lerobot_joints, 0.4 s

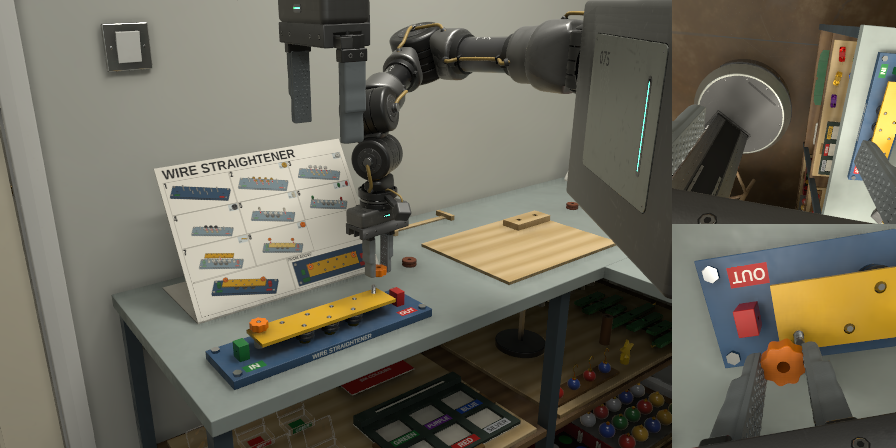R joints 91 51 -112 122 -72 -11 -153, 410 -331 92, 0 0 -100, 73 68 0, 28. L joints 149 10 -127 106 -49 49 -145, 457 107 442, 0 0 -100, 50 -87 0, 110. Torso joints 737. Base. Camera 396 734 554, 8 -94 -33, -100 -7 -3
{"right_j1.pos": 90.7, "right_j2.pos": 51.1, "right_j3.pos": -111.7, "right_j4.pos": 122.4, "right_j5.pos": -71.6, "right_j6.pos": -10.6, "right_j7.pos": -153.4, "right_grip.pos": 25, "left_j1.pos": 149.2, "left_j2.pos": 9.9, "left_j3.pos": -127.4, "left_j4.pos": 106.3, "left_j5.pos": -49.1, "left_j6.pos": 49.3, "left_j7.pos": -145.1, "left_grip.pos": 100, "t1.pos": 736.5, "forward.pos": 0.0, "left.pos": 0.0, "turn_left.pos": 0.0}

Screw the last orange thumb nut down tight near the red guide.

{"right_j1.pos": 92.5, "right_j2.pos": 48.5, "right_j3.pos": -114.6, "right_j4.pos": 121.0, "right_j5.pos": -69.4, "right_j6.pos": -9.9, "right_j7.pos": -153.2, "right_grip.pos": 16, "left_j1.pos": 149.2, "left_j2.pos": 9.9, "left_j3.pos": -127.4, "left_j4.pos": 106.2, "left_j5.pos": -49.1, "left_j6.pos": 49.3, "left_j7.pos": -145.1, "left_grip.pos": 100, "t1.pos": 736.6, "forward.pos": 0.0, "left.pos": 0.0, "turn_left.pos": 0.0}
